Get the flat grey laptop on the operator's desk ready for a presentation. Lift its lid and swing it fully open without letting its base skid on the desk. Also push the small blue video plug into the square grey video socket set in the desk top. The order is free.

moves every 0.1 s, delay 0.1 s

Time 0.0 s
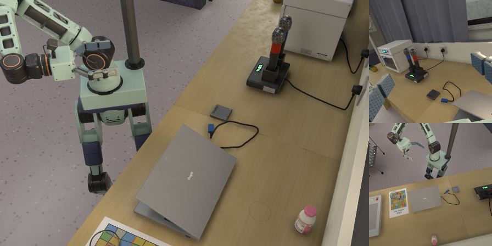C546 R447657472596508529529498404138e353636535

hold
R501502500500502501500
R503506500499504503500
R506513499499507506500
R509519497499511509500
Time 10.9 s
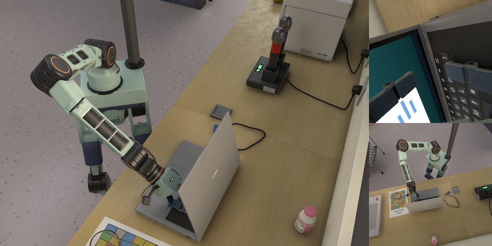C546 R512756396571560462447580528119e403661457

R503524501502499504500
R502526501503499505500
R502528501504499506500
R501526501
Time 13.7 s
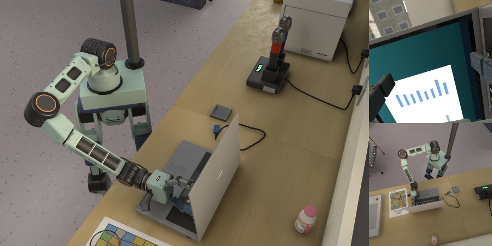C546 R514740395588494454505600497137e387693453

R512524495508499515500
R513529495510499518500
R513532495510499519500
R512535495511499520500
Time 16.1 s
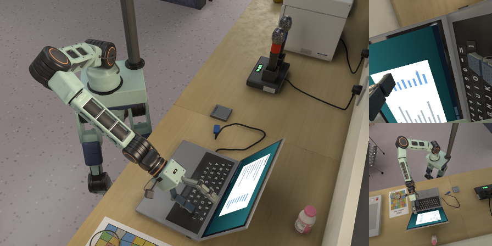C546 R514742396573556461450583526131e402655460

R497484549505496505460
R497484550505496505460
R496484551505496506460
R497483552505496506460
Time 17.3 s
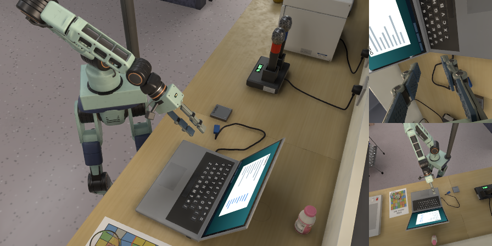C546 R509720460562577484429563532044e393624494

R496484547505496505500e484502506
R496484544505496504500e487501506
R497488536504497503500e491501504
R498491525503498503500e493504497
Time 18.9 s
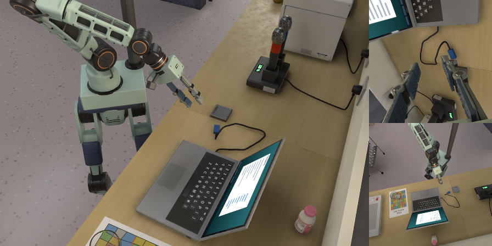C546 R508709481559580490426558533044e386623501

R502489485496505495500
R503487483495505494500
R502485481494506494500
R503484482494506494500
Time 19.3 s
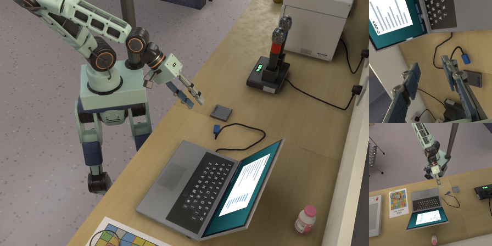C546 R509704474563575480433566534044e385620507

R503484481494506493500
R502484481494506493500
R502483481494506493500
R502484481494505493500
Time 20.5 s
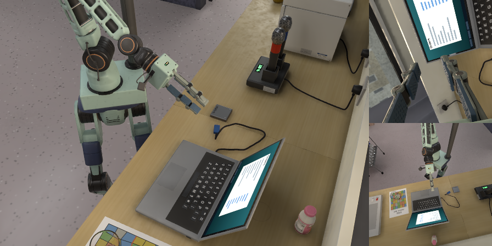C546 R511689454575548455460587528044e400610534

R500510493503499496500e527496504
R499515495504499496500e528497499
R498520497506499496500e528498495
R495526499509498497500e529500490
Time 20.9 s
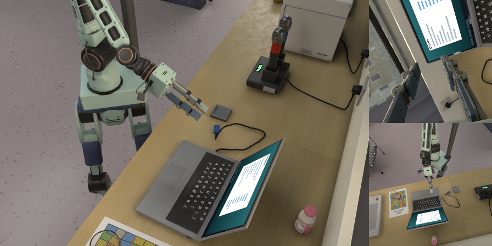C546 R511695451578546458465588532044e411609536

R493533501512498499500
R492543500514499501500
R495554497513500506500e533506467
R502562489508501513500e533510460
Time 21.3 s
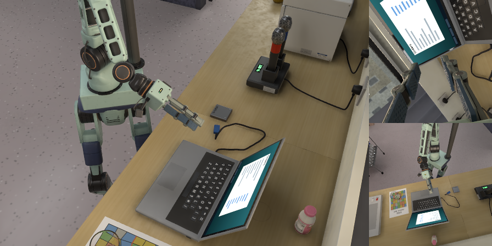C546 R508711451579552468465581547044e424609529

R512561482500500519500e530513459
R521553483494499522500e527515465
R525542488492498522500e523514473
R525534498493497521500e521514477
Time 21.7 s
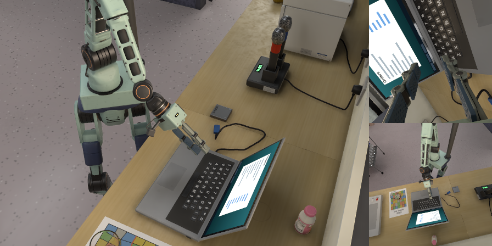C546 R515736445563572469444569546044e437615512

R524529508496496520500e518513481
R522526517499495520500e517514482
R520523526502494519500e516514482
R517520534505493517500e514514482
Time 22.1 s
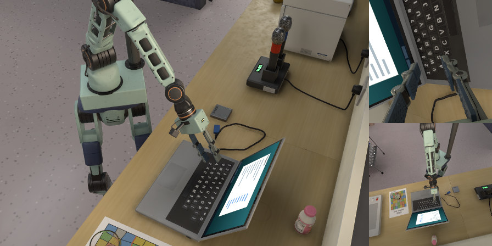C546 R525749449541586470423551539044e446621502

R515517541507492516500e513515482
R512512545509491515500e511515483
R510507549511490514500
R507503549513489512500
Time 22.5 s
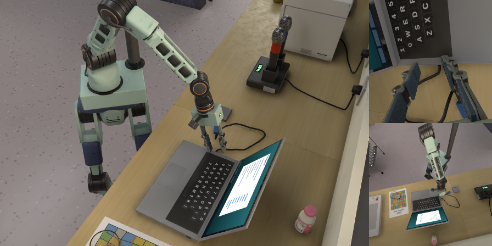C546 R531756468522596485409526533044e451627494

R505499549515489510500
R503494546516490509500e503518478
R502491540516491507500e500519476
R501489531516493505500e497520476
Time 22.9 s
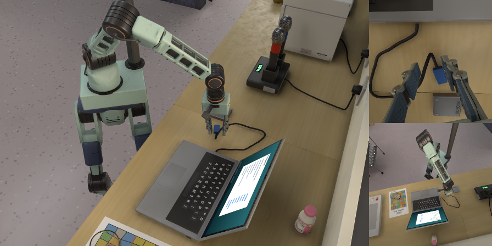C546 R533754489508599509403506522044e454634487

R501488523515495503500e495519476
R502487516514496501500e493519477
R502488508512498499500e491518478
R501489503510500499500e490516481
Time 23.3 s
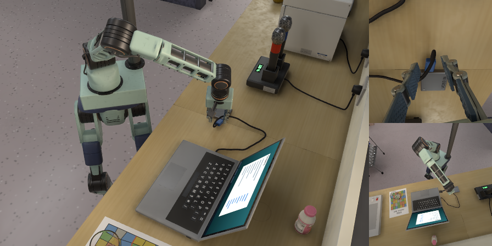C546 R534749498504595530401499515044e453642477

R501490500508500499500e491514484
R502492499507500498500e492512487
R501494499506501498500e493509489
R500495499504501499500e495507492
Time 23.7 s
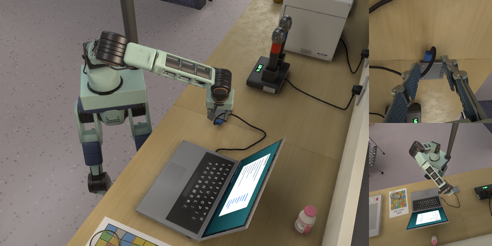C546 R535745498506591541401500515044e449648470

R500497499
hold
hold
R500500500
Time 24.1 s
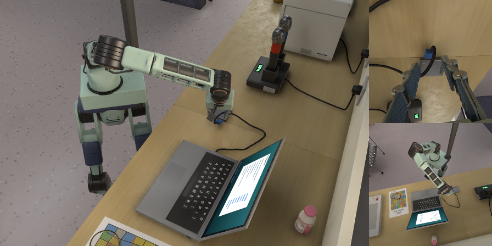C546 R535744498507590543401500516044e447649468

hold
hold
hold
hold
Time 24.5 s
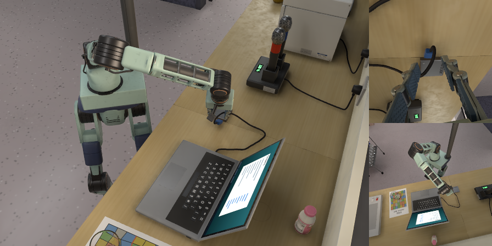C546 R535744498507590543401500516044e447649468

R499502500501502499500
R498505499502506499500e491505493
R496509499503511499500e485509488
R495512499503515499500e480510486
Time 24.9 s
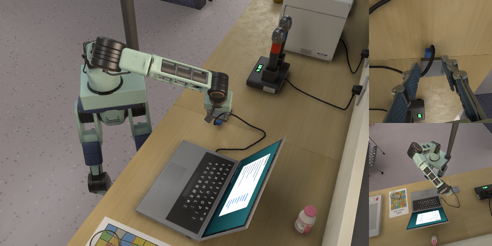C546 R534745497510589544402500522044e445650467

R494514499503517499500e478510487
R495513499503516499500e479509489
R496511499503512499500e484508491
R498507500502508499500e489506494
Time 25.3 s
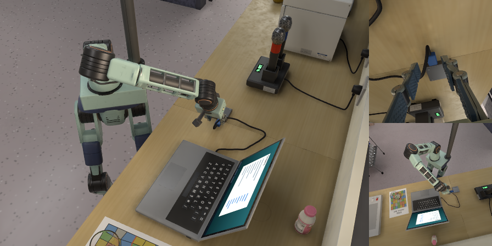C546 R532751497522587544410500544044e437654462

Re495503497
hold
R500500500500500500500
hold
hold
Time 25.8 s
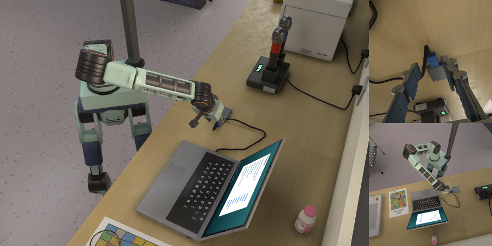C546 R532752497525586544413500549044e434656460

R501504502503498499500
R502508504506497497500e496527486
R504514507508496496500e495540481
R505517509508496496500e499540484
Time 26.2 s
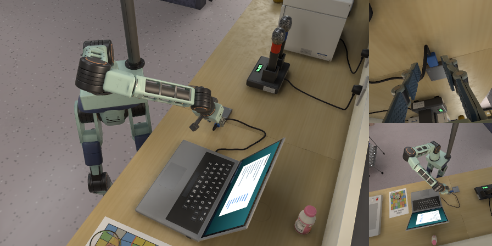C546 R532755499526583550411500546044e433661457

R506518511505497497500
R506516511
R504510508
R502506504
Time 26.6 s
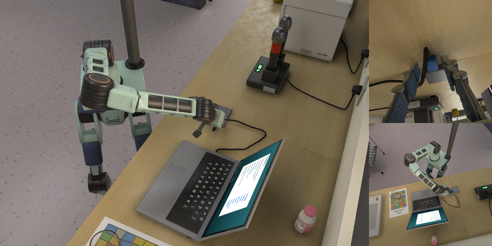C546 R535762503526579556410500543044e435673453

R501503502
R500501501
hold
R500500500500500500460
R500500500501500500460
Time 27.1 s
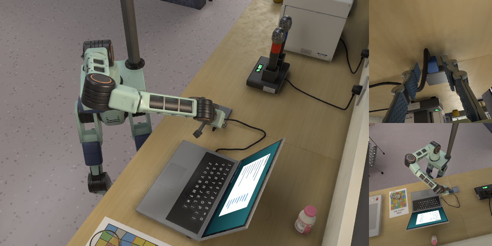C546 R535763504526579555410500543044e436674453

R500500500500500500460
R500500500500500500462
hold
hold
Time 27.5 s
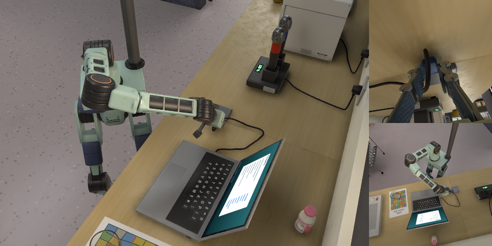C546 R535763504526579556410500543024e436674453

R500500500
hold
hold
R499494498499499500500
R498488496497498499500
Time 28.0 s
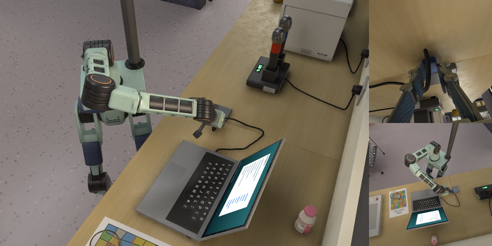C546 R535763504526579556410500543023e436674453

R498486497493495497500
R499487501489492496500
R501488504487490496500
R501488504486489496500
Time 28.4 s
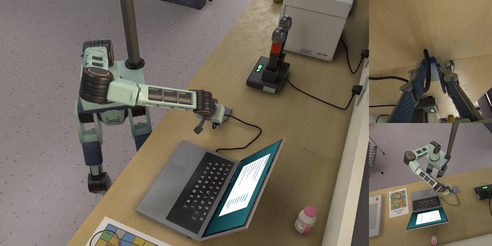C546 R534757503526583550407507536023e435667455

R501489506486489495500
R502490507485489495500
R502491509485489495500
R502493510486489495500
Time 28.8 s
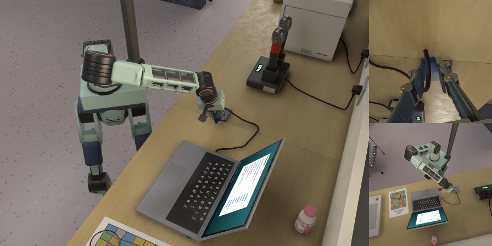C546 R535753505525590535404520517023e438655462

R501494511486489495500
R502496512486489495500
R502497513486489495500
R502497513486489495500
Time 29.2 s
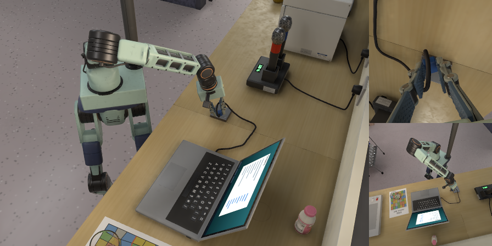C546 R536750510527594519404528496023e442644471

R502498513486489495500e511478526
R502498514485489495500e511479528
R502498514485489495500
R502499514485489495500
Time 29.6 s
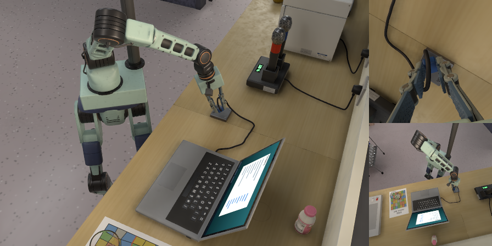C546 R537749515532595503409532474023e447634482

R502499514486489495500
R501499514486489495500
R501499513486489495500
R501500513485489495500
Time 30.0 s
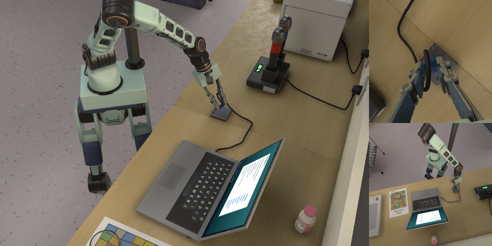C546 R538748521540591489417530452023e452627496

R501501512485489495500
R501501511486489495500
R501501510486489495500
R501501510486489495500
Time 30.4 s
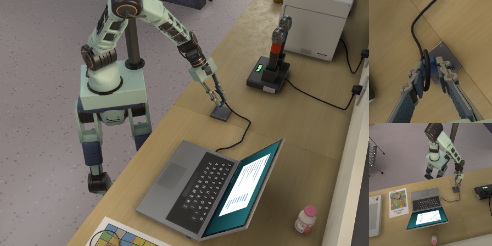C546 R538749526549584476429523433023e458625505

R501501509486489494500
R500502508486489495500
R499503506486489495500
R499502504487490495500
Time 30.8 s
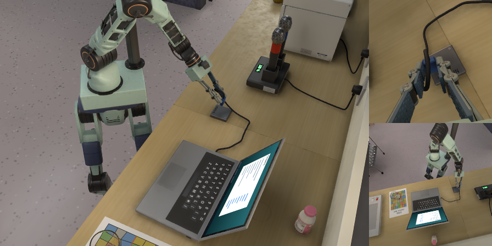C546 R539750530560574469443512419023e465628509

R499502503490492496500
R500501501493495498500
R500501500496497499500
hold
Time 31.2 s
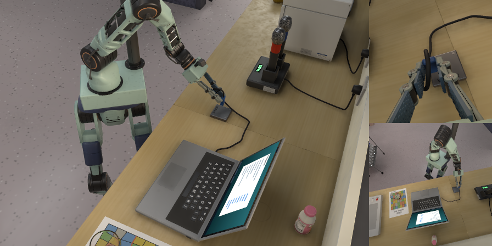C546 R538750531568565465453501412023e471631511

hold
hold
R498502493500503499500
R497505485499505499500
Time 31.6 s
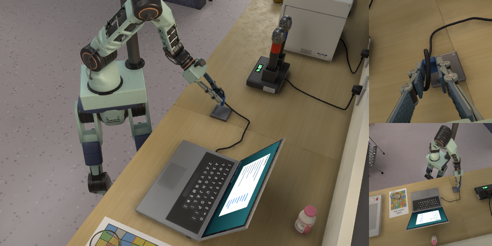C546 R538751531568564465454500411023e472631511

R497507484499505499500
R498508488499504499500
R499508494
R500509498
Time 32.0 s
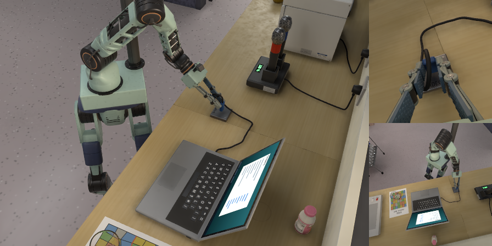C546 R537754525567562460448500414023e474634510

R500508500
R500510500501500501500
R500514500502500503500
R501516500503500504500
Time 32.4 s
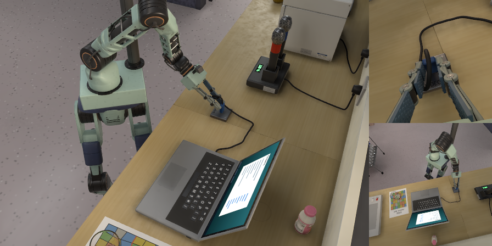C546 R537755525568561459448500415023e477637509

R501518500
R501519500
hold
hold
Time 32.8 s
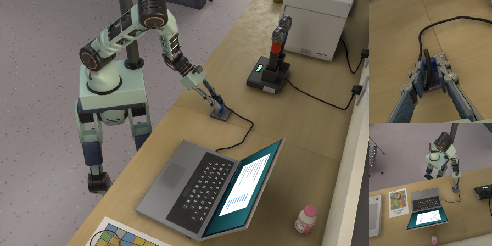C546 R537755525568561458448499415023e478637509

R502515501
R502511501
R501506501503500503500
R501502501502500502500
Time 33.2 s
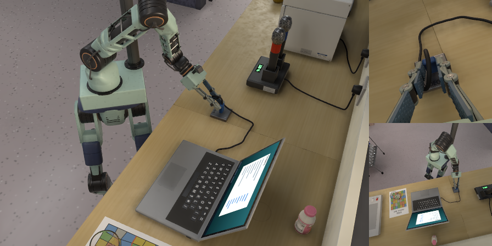C546 R537755525567561458448499414023e477637509

R501500501
R501498501
hold
hold
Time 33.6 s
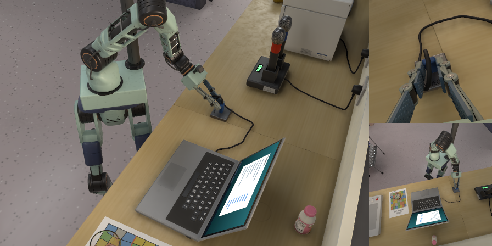C546 R537755525567562459448499414023e476636510

R500497501501501499500
hold
hold
R500498500500500500527
R500499500
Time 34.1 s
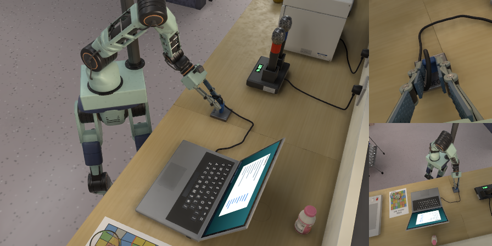C546 R537755525567563459448499414023e476636509

R498501500
R497501500
R495497502501500502500
R493492504502500504500
